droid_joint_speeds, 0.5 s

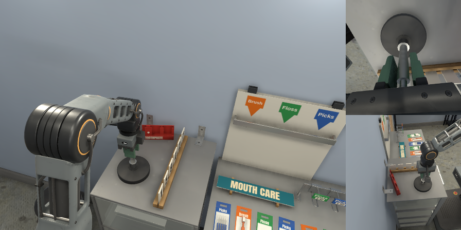R joints -1 13 113 -1 54 -88, 458 3 114, -1 -1 -100, 100 -1 -1, 26. Torso joints 494. Camera -120 -255 805, 75 15 -64, 22 -97 3

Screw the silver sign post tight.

[0.00, -0.01, 0.01, 0.00, -0.02, -1.65, 1.00, 0.000]
